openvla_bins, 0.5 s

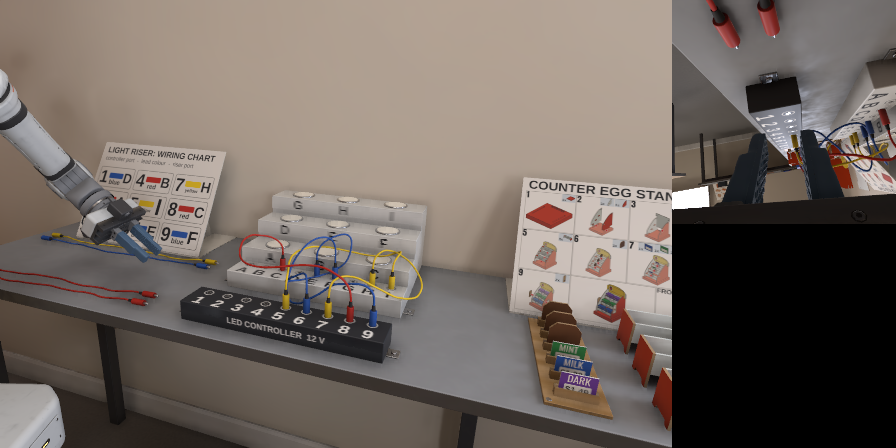R -381 57 876, 75 67 -4, 36 -35 87, 25. Base. Camera 427, 3 -96 -29

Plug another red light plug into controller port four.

103 165 150 109 115 114 57 128 128 128
